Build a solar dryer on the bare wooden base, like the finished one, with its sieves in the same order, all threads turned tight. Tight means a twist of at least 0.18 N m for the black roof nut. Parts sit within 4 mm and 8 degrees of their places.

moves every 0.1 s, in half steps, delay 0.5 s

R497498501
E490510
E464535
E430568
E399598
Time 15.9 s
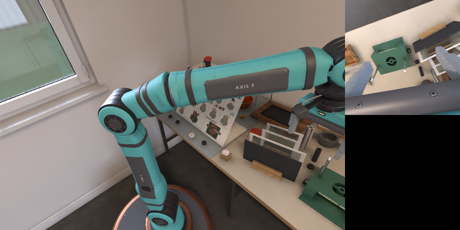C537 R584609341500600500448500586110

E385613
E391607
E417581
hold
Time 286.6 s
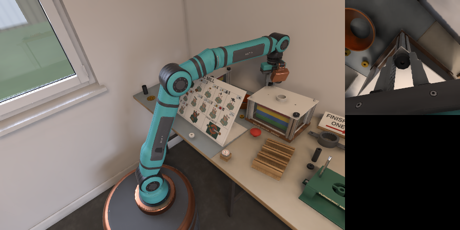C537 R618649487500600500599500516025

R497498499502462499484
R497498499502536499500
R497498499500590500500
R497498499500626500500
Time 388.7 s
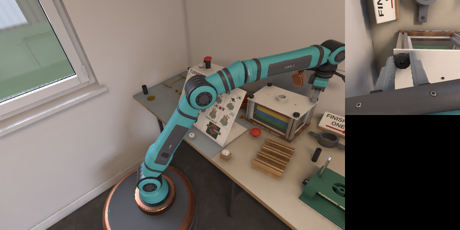C537 R652650440500600502421501438025

R498498500500376498500
R497498501499364497500
R499496502499364497500
R497496503500370497500
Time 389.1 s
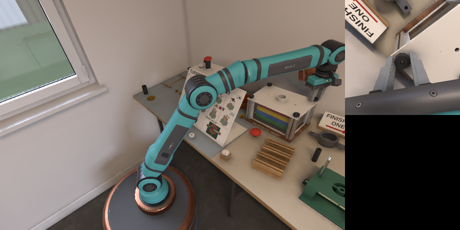C537 R652649440500600502402500482035

R497496499499410498500
R496496501499462498484
R496498501500534500500
R496496501500590502500
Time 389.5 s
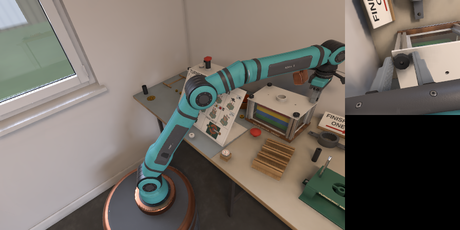C537 R652650440500600502439501421034

R498496500500626502500
R498496501501636502500
R497496499499638503500
R497496500500630503500
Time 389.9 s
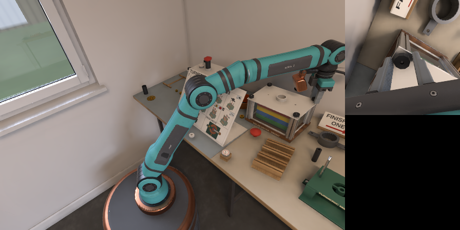C537 R652650440500600502482502402024

R496496500501590503500
R496498500500538500510
R496498499500466500500
R496496499500410498500
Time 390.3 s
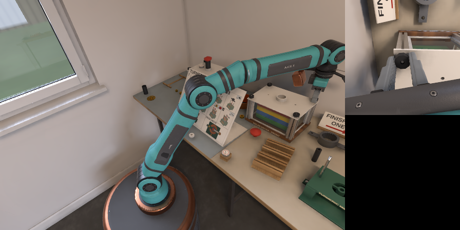C537 R652650440501600502422501438023

R498496502500374498500
R497496501499364497500
R497496501499364497500
R499498501499372499500
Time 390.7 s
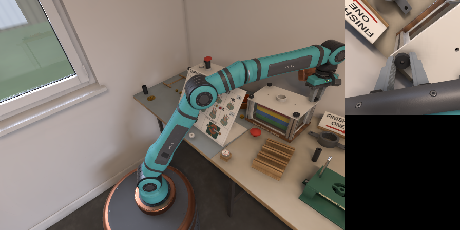C537 R652650440500600502402501482033

R498498501499410498500
R498498501500462500485
R496496501500534500500
R496496501500590502500
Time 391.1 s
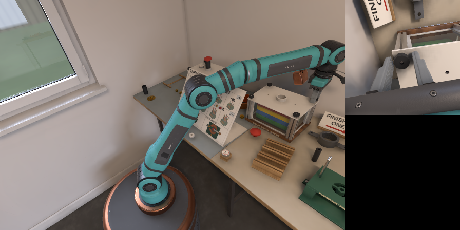C537 R652650440500600502439502421033

R496496501500626502500
R496496502501636502500
R496496501499636503500
R497496500500628503500
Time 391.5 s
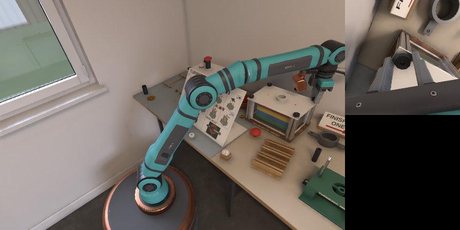C537 R652650440500600502482502402025

R496496500501590503500
R496496500500538500510
R496496499500466500509
R496496499500410498500
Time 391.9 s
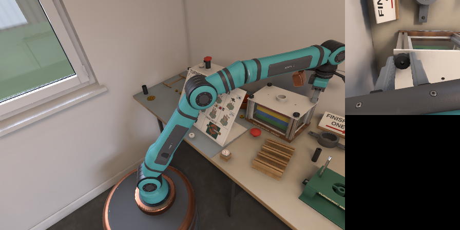C537 R652650440501600502421502438025

R498498500500376498500
R497498501499366497500
R497496501499364497500
R497496503499370499500
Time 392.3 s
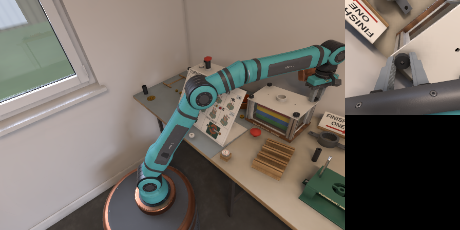C537 R652650440500600502402501481034

R498496501499410498500
R498498501500462500485
R496496501500534500500
R496496501500590502500
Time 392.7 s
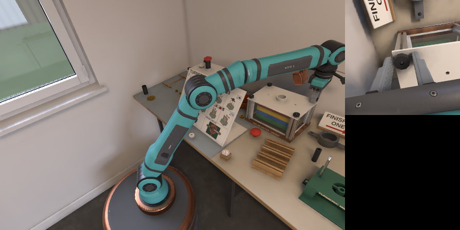C537 R652650440500600502438502421034

R496496501498626502500
R497496499501636502494
R497496499501636502500
R496496499500628503500
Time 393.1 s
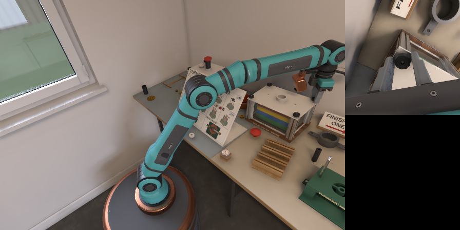C537 R652650440500600502482502402024

R496496500501590503500
R496496499500538500511
R496496499500466500500
R496496499498410498500
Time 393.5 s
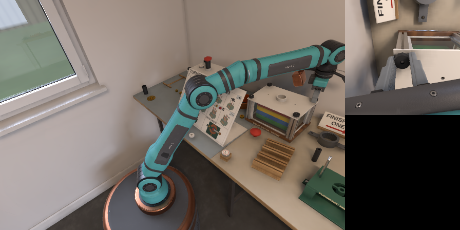C537 R652650440500600502421501438023

R498498501499376498500
R497498501499364497500
R497496501499364497500
R497496500499370499500
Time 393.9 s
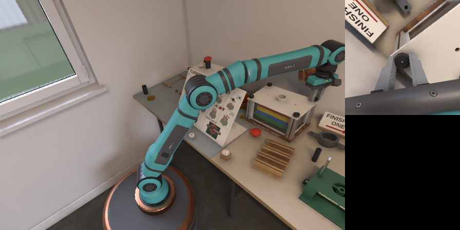C537 R652650440500600502402501482034

R498496501499410498500
R496498501500462500484
R498498500500534502500
R496498501500590502500
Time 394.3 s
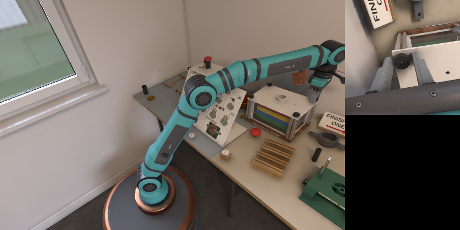C537 R652650440501600502439502421034

R496498501500626502500
R496498500501636502500
R497498499499638503500
R497498500500630503500
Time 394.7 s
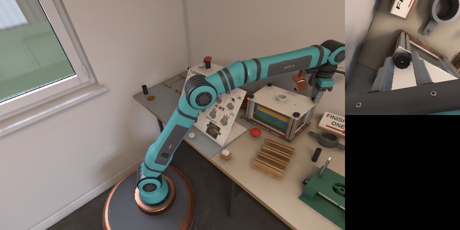C537 R652650440500600502482502402025

R496498500501592503500
hold
hold
hold
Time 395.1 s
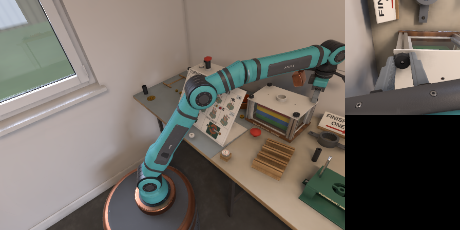C537 R652650440501600502422502438025

hold
R496498499500454500510
R496498499498408500509
R496498499498370498500
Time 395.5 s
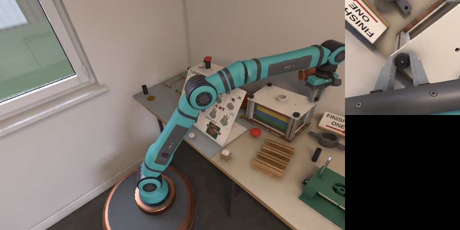C537 R652650440500600502401501484025

R496496500499364497500
R497496501499362497500
R497496500499372499500
R498496501499410498500
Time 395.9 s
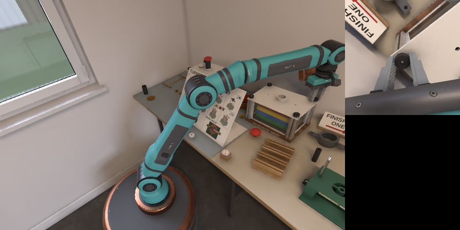C537 R652650440500600502404501471034

R498498501500462500485
R496496501500534500500
R496498501500590502500
R496498501500626502500
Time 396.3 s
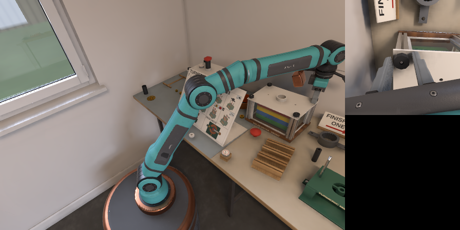C537 R652650440501600502456502410034

R496498501501636502500
R497496499501638502495
R497496500500630503500
R496498500501592503500
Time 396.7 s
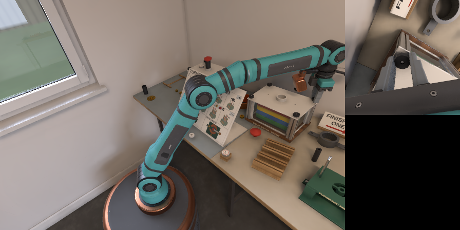C537 R652650440500600502471502404024

R496498499499540502510
R496498499500466500500
R496498499500410498500
R496496501500374498500
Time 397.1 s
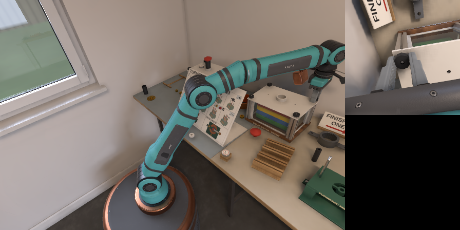C537 R652650440501600501411501455023

R497496501499366497500
R497496501499364497500
R499498501499372499500
R498496501499410498500
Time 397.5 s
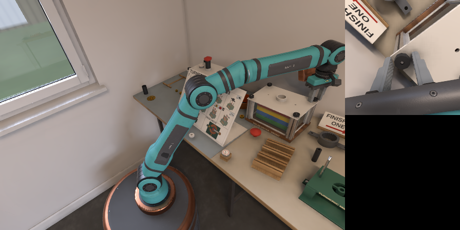C537 R652650440500600502405501470033

R498496501500462500485
R496496501500534500500
R496496501500590502500
R496496501500626502500
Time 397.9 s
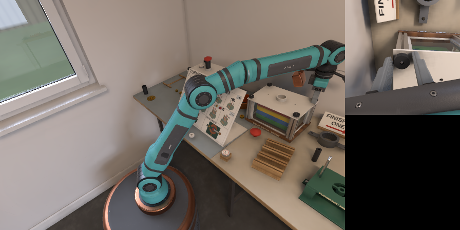C537 R652650440500600502456502410033

R496496501501636502500
R496496501499638503500
R496496501500628503500
R496496500501590503500
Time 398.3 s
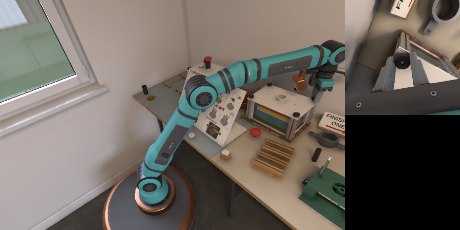C537 R652650440500600502471502404025

R496496500500538500510
R496496499500466500509
R496496499500410500500
R498498500500376498500
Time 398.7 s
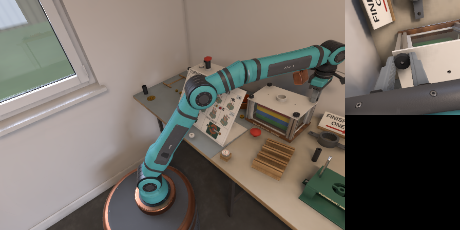C537 R652650440501600501410501456025

R497498501501366498500
R496496502499364497500
R496496501499370499500
R498498501499410498500
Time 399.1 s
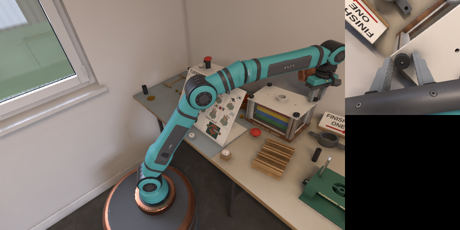C537 R652650440500600501405501470034

R498498501500462500485
R498496500500534500500
R496496501500590502500
R496496501500626502500
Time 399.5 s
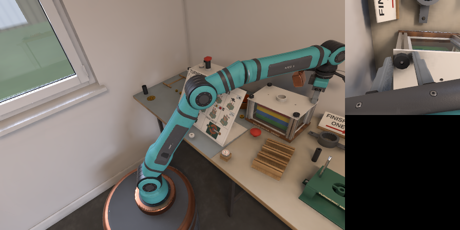C537 R652650440500600502456502410034

R496496502501636502500
R497496499499636503495
R497496500500628503500
R497496498499590502500
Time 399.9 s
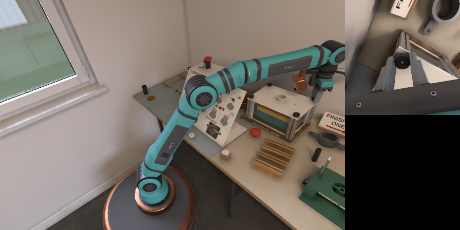C537 R652650440500600502471502404024

R496496499500538500510
R496496499500466500500
R496496499500410498500
R498498501499376498500
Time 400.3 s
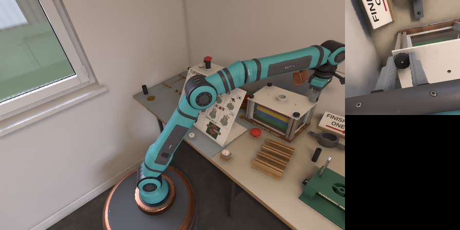C537 R652650440500600502410501456023

R497498501499364497500
R497496501499364497500
R497496500500370497500
R497496499499410498500
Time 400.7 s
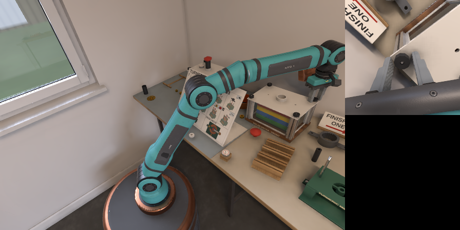C537 R652650440500600502405501470033

R496496501499462498485
R498498500498534500500
R498498500500590502500
R496498501500626502500
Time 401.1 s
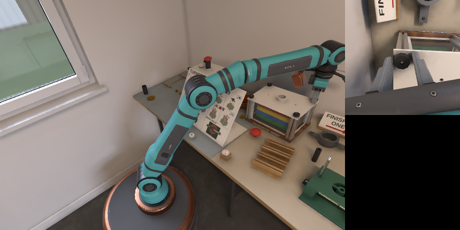C537 R652650440500600502456502410033

R496496501501636502500
R497496499499638503500
R497496500500630503500
R496498500501590503500
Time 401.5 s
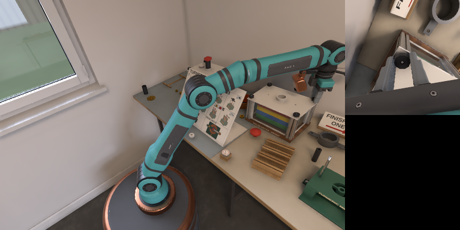C537 R652650440500600502471502404025

R496498499500538500510
R496498499500466500509
R496496499500410498500
R498496501500374498500
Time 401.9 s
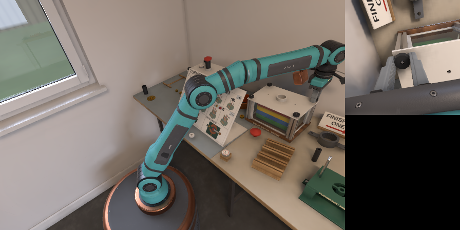C537 R652650440500600501410501456025

R497496501499364497500
R497498501499364497500
R496498501499372499500
R497496502499410498500
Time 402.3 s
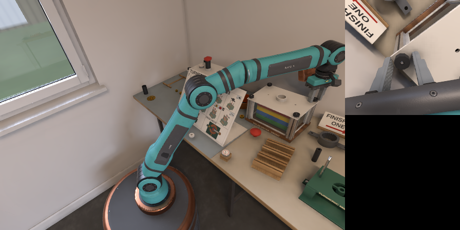C537 R652650440500600502404501470034

R498496501
R498496500500488500500
hold
hold
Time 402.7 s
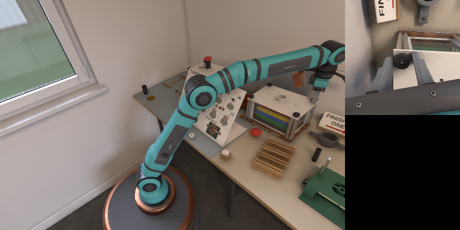C537 R652650440500600502456502410034

R496496501500546500485
R496496501500594500500
R496496501500630502500
R498496501501636502500
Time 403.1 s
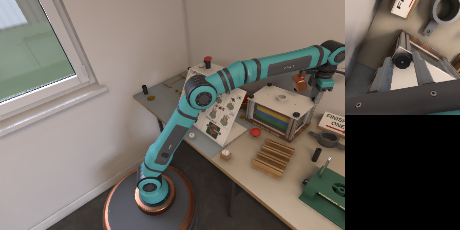C537 R652650440500600502485502401034

R497496499499636503500
R497496500500628503495
R496496500501590503500
R496496500500538500510
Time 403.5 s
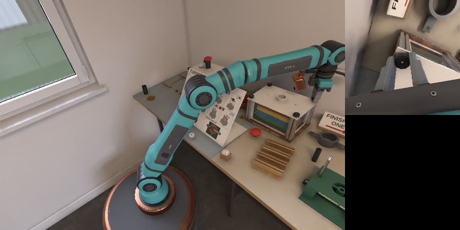C537 R652650440500600502453502412023

R496496499500466500500
R496496499500410498500
R498498500500376498500
R497498501499366497500
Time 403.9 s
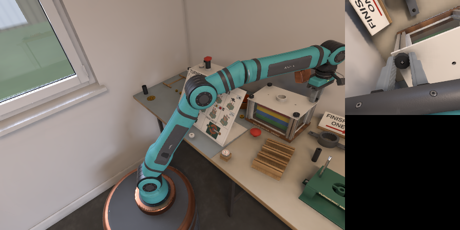C537 R652650440500600502404501473023

R497498501499364497500
R497498503499370499500
R498496501499410498500
R498496501500462500485
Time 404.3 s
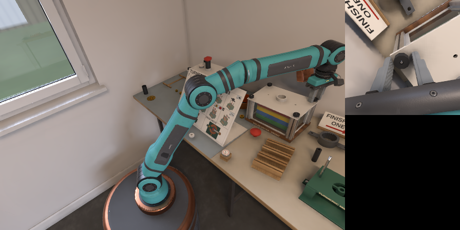C537 R652650440500600502412501453033

R498496500500534500500
R496496501500590502500
R496498501500626502500
R496498502499636503500
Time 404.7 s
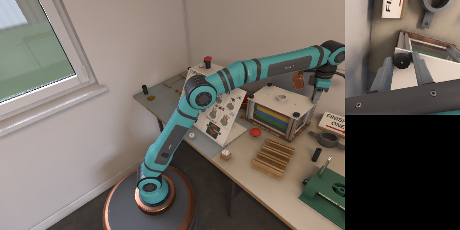C537 R652650440500600502474502404033

R496498501499636503500
R497498500500628503500
R496498500502590501500
R496498500500538500510
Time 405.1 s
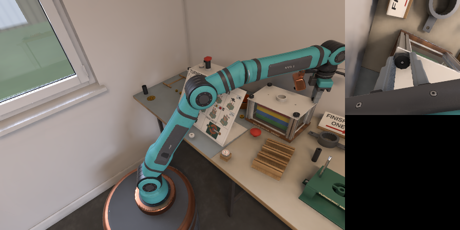C537 R652650440500600502453502412025

R496498499500466500509
R496498499500410500500
R498496500500376498500
R497496501499364497500
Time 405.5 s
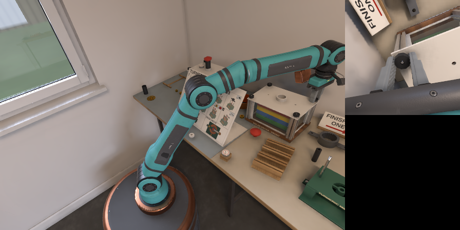C537 R652650440500600502404501473025

R496496502499364497500
R496496501499370499500
R498498501499410498500
R498496501499462498485
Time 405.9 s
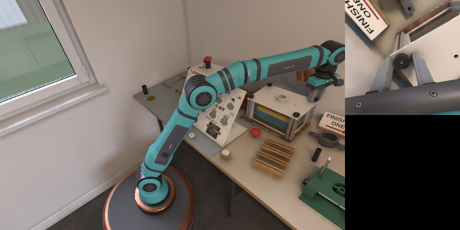C537 R652650440500600502412501453034

R498496500500534500500
R496496501500590502500
R496496501500626502500
R496496500501636502500
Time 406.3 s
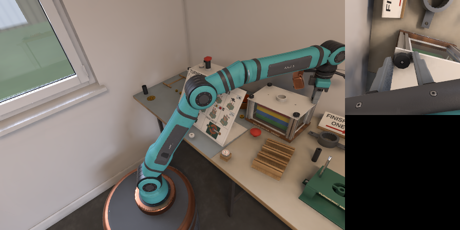C537 R652650440500600502474502404034

R497496499501636502495
R497496500500628503500
R496496500501590503500
R496496500500538500510
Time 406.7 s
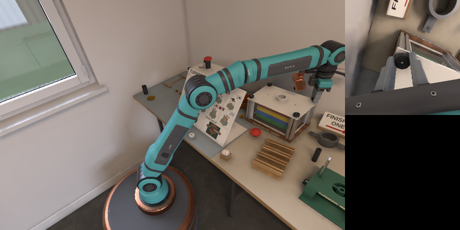C537 R652650440500600502453501412024

R496496499500466500500
R496496499500410498500
R498498500500376498500
R497498501499366497500
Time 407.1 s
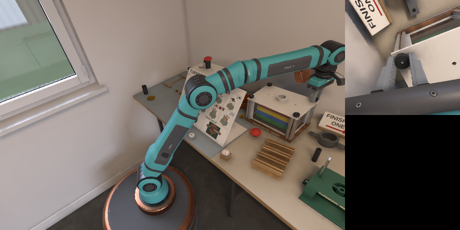C537 R652650440500600502404501473023

R497496501499364497500
R497496503499370499500
R498496501499410498500
R498498501500460500485
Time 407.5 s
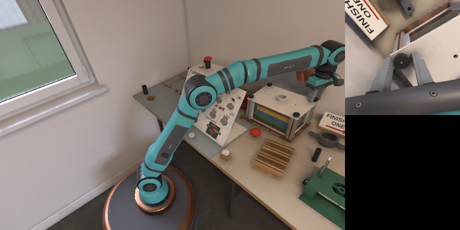C537 R652650440500600502412501453033

R496498501500528500500
R496498501500576502500
R496496501500606502500
R496496501499614503500
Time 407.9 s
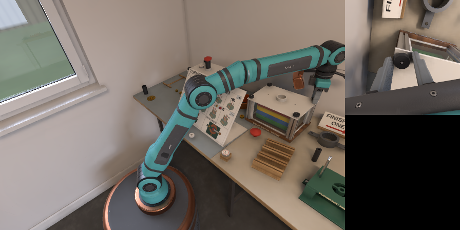C537 R652650440500600502474502404033

R496496500499616503500
R497496500500610503500
R496498499502576501500
R497498498500532500510
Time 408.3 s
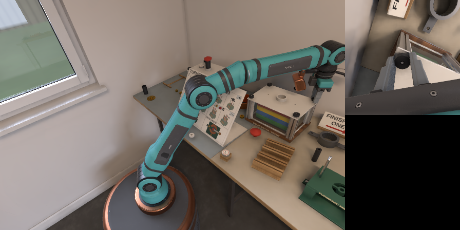C537 R652650440500600502458502409025

R496498498501472498509
R497496501499426497500
R497496501499396497500
R497496501499386497500
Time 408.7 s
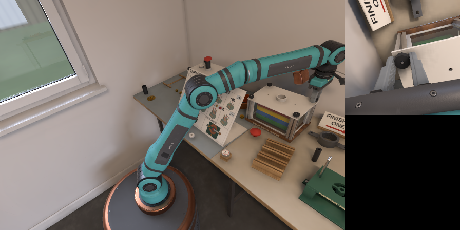C537 R652650440500600502410501456025

R497498500498384499500
R497498500499392498500
R496498502499424498500
R496496501500462500500
